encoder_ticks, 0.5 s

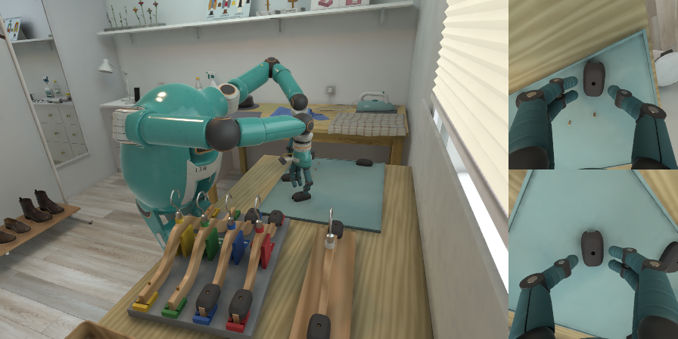R joints 111 19 -82 72 -85 81 113, 479 109 56, -5 4 -100, -80 59 6, 44, tips 0 -31 145, 12 30 146, -12 30 146. L joints 83 111 -79 132 -86 65 114, 335 381 59, 0 -3 -100, 28 96 -3, 44, tips 0 30 145, 12 -30 146, -12 -30 146. Torso joints 424. Base. Camera 917 -783 563, -53 75 -40, 83 56 -7
3314,2263,1119,2868,1085,2969,3329,44,0,-31,145,12,30,146,-12,30,146,2990,3315,1153,3550,1074,2783,3347,44,0,30,145,12,-30,146,-12,-30,146,424,0,0,2048

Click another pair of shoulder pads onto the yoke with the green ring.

3288,2250,1102,2853,1065,2944,3322,43,0,-29,146,12,28,147,-12,28,147,2950,3283,1131,3540,1020,2740,3369,43,0,29,145,12,-28,147,-12,-28,147,424,0,0,2048
